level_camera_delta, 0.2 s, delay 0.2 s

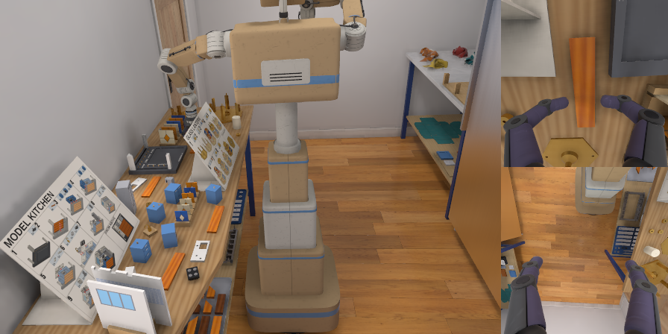R 257 560 2078, 0 100 0, -100 0 5, 126, tips 0 -74 146, 0 74 147. L -361 926 1983, 0 100 0, -100 0 8, 44, tips 0 31 130, 0 -30 130. Base. Camera 959, -3 49 87, 100 7 0

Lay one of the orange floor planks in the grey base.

R500500500500500500500 L500520500500500500501t500500499i500500500 B500500500
